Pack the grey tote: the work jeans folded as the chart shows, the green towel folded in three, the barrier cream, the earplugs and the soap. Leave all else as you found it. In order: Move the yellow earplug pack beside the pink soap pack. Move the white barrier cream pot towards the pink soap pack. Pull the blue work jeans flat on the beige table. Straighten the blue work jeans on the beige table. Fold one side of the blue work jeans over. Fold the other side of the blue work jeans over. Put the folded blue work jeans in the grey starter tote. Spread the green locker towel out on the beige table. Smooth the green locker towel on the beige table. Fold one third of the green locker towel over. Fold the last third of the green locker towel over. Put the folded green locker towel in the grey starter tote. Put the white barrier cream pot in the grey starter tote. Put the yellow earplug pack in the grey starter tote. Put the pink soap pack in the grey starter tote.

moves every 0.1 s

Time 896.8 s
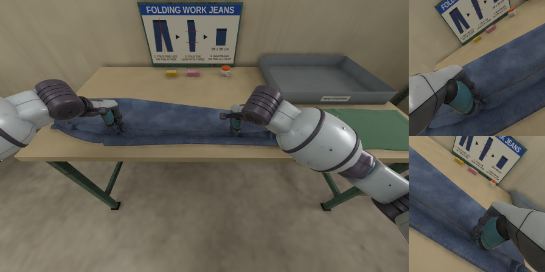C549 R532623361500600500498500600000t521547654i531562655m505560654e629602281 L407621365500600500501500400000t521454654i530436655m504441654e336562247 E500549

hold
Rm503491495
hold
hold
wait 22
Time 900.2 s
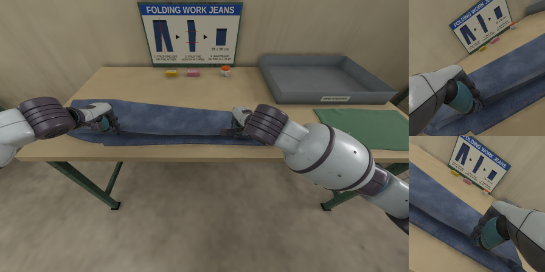C549 R532621356499598520499480598000t521548653i530562655m505559654e634603274 L407617358499598520501520402000t521454654i530436655m504441654e332556236 E500549

R500501490509500500500 L500500486509501500500
R500501489509500500500 L500502485509500499500
R500502488509501500500 L500503486509499499500
R500502488509500500500 L500504485508500500500
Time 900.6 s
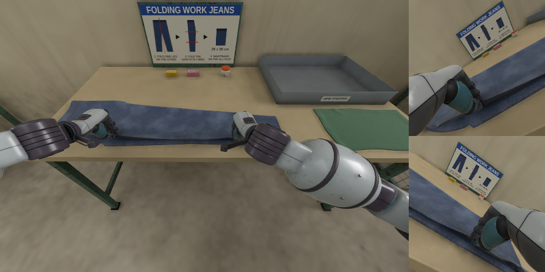C549 R532621353499595531500469595000t521548653i530562655m505559654e637605268 L407618354500595531501531405000t521454654i530436655m504441654e330552228 E500549

R500503489508500500500 L500504487507500500500
R501503491507500500500 L500504488507500500500
R500504493505500500500e504501492 L501505491505500500500
R500503495503500500500 L500504493503500500500
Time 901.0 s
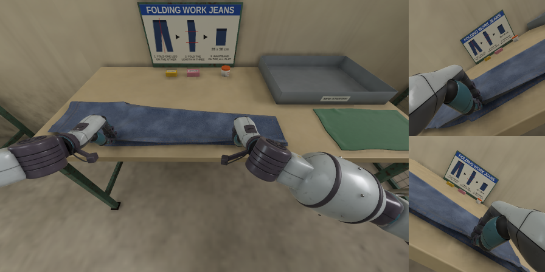C549 R532622349499591541500459591000t521548653i530561655m505559654e639607262 L407619349500591541501541409000t521454654i530436655m504441654e329549223 E500549

R500501497502500500500 L499502497502500500500
L500500499
hold
hold
hold
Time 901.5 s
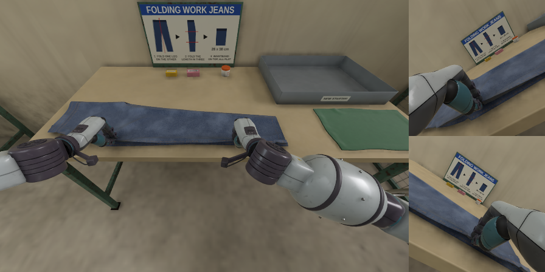C549 R533622349499591542500458591000t521548653i530561655m505559654e640607262 L407620349500591542501542409000t521454654i530436655m504441654e329549223 E500549

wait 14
R501501500 L500502499
R501502500500500499500 L500503500
R501503501 L500504500
R500502501 L499503500
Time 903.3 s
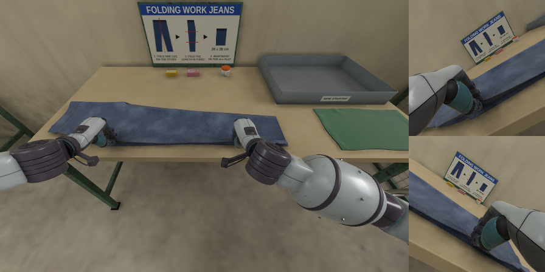C549 R533623349500591542499458591000t521548653i530561655m505559654e640607262 L407621349500591542501542409000t521454654i530436655m504441654e329549223 E500549

L499503500
R500501500
R500501501 L500501500
L500501501i498525488m503509495
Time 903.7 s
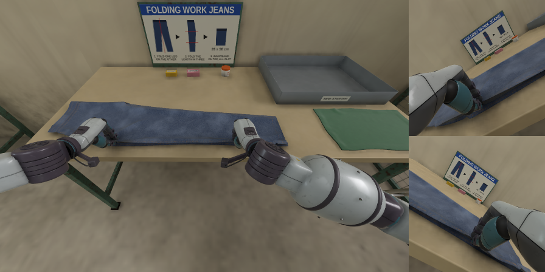C549 R533623349500591542499458591000t521548653i530561655m505559654e640607261 L407621349500591542501542409000t521454654i530436655m504441654e329550223 E500549

R500500501t504525489i499486493m502496496 Lt504473489i499517492m502504496
R500499502t502514496i500495497m501501499 L500500501t502484496i499508497m502500499
Rt501501499i500506500m501509500 L500498502t500498499i499496499m501492500
R500498502t501495500i500512501m500512501 L500498502t500503500i498490500m501488501
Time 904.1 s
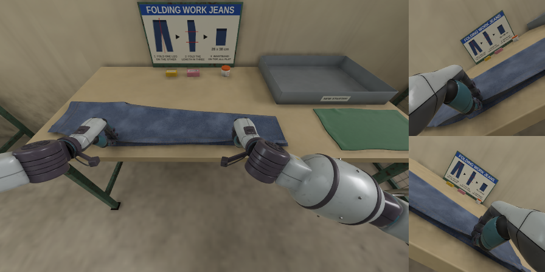C549 R533623350500591542499458591000t521549653i530566655m505563654e639607262 L407621349500591542501542409000t521453654i531434656m505437654e330550223 E500549

Rt501489500i500514500m501516501 Lt501508499i499487498m501484500
Rt501486500i500514499m500514501 Lt501513499i499485498m501485500
Lt500511500i500490500m500490500
Rt500495500i500503500 L500500500t500506500i500496501m500496500
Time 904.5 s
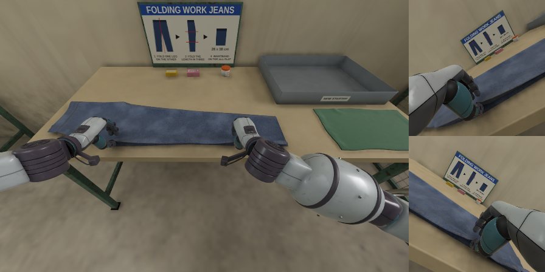C549 R533623350500591542499458591021t522538653i530580654m506579655e639607262 L407621350500591542501542409021t522462653i529420653m506421654e330550223 E500549

hold
hold
hold
R501493498498500499500t500499500i500502500m500502500 L500493499498501500500t500502500i500499500m500499500
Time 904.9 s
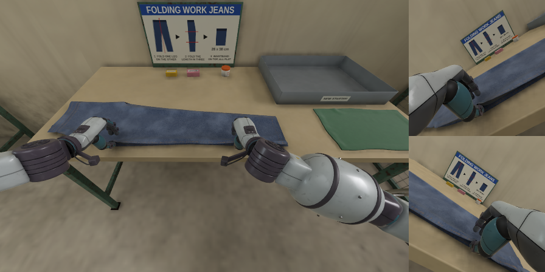C549 R533623350500591542499458591026t522534653i530581655m506581655e639607262 L407621350500591542501542409026t522465653i530418655m506418654e330550223 E500549

R501484497496500499500t500498500 L501486498496501500500t500503500i500498500m500498500
R503477497494500500500t500496500i500504500m500504500 L502480498494501500500t500504500i500496500m500496500
R504476497493500500500t500498500i500501500m500501500e502485515 L503480498493501500500t500502500i500498500m500498500
R507477497493500500500t500497500i500503500m500503500 L505481499494503501500t500503500i500497500m500497500
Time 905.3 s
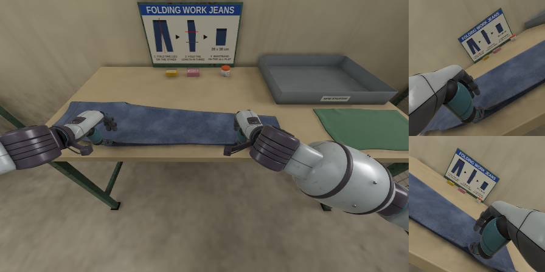C549 R534615349500593535499465593032t522532653i530584655m506585655e639603267 L408615349500594535500535406033t521469653i530415655m506415654e329547223 E500549

R509478497494500500500t500499500i500501500m500501500 L506484500495505501500
R513480497495500500500t500497500i500503500m500503500 L506486501496506501500t500503500i500497500m500497500
R516481498495500500500t500498500i500501500m500501500 L506486501497506500500
R519482499495500500500t500497500i500503500m500503500 L507487501497506500500t500502500i500498500m500498500
